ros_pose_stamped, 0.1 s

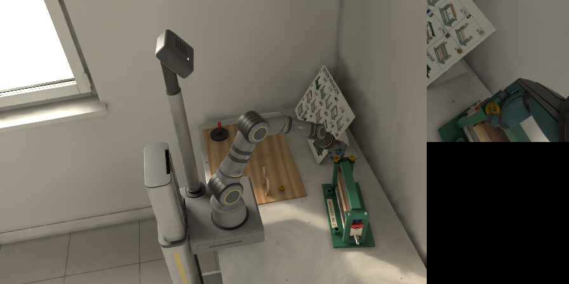R 537 166 940, 0 0 -100, 99 11 0, 14, tips 12 21 104, 13 58 106, 5 37 52. Base. Camera 13 -1085 2283, 2 74 -67, 98 -13 -12
pose: {position: {x: 0.5371, y: 0.1657, z: 0.9398}, orientation: {x: 0.666, y: 0.746, z: 0.002, w: 0.000}}
gripper: {position: 0.0139}
thumb: {thumb_x: 0.0120, thumb_y: 0.0211, thumb_z: 0.1045}
index: {index_x: 0.0127, index_y: 0.0577, index_z: 0.1056}
middle: {middle_x: 0.0055, middle_y: 0.0374, middle_z: 0.0524}
base: {forward: 0.0000, left: 0.0000, turn_left: 0.000}

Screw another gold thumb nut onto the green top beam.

pose: {position: {x: 0.5368, y: 0.1655, z: 0.9523}, orientation: {x: 0.667, y: 0.745, z: 0.001, w: 0.000}}
gripper: {position: 0.0170}
thumb: {thumb_x: 0.0120, thumb_y: 0.0181, thumb_z: 0.1035}
index: {index_x: 0.0127, index_y: 0.0607, index_z: 0.1046}
middle: {middle_x: 0.0054, middle_y: 0.0374, middle_z: 0.0524}
base: {forward: -0.0001, left: 0.0000, turn_left: 0.000}
